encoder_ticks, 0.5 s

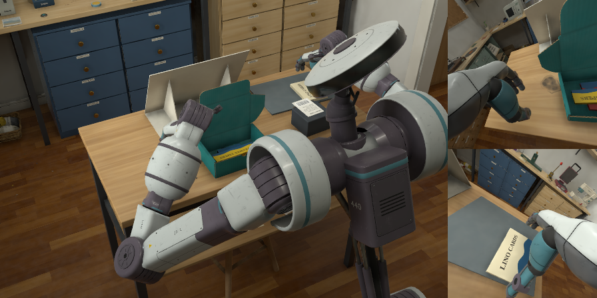R joints 72 46 -31 79 45 -70 18, 883 -458 933, 0 0 -100, 100 -7 0, 119, tips 22 -32 141, 30 149 141, 6 149 142. L joints 51 43 -20 136 28 -112 63, 594 254 1006, 4 -8 -100, -91 -41 0, 52, tips 21 -22 153, 30 -94 154, 6 -94 154. Torso joints 464. Base. Camera -710 718 2101, 71 -34 -62, -45 -89 -2
2864,2568,1693,2948,2561,1246,2250,119,22,-32,141,30,149,141,6,149,142,2630,2532,1824,3600,2367,775,2764,52,21,-22,153,30,-94,154,6,-94,154,464,0,0,2048

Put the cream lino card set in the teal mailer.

2834,2558,1691,2932,2547,1287,2248,119,21,-33,140,30,149,141,6,149,142,2630,2532,1824,3600,2367,775,2764,52,21,-22,153,30,-95,154,6,-94,154,464,0,0,2048
